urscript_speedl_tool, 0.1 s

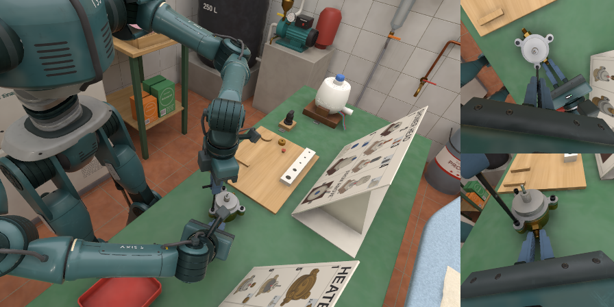R 43 634 398, 27 60 75, 94 0 -34, 11. L 26 515 429, -1 100 -1, 33 0 -94, 4. Base. Camera 652, 8 68 73, 99 -12 0

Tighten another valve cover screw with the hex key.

speedl(in_tool([0.000, 0.000, 0.000, 0.00, 0.00, 0.00]), a=5) # right
rq_move(255) # right
speedl(in_tool([-0.001, -0.003, 0.007, -0.04, 0.01, -2.04]), a=5) # left
rq_move(255) # left
set_base([0.000, 0.000, 0.00])
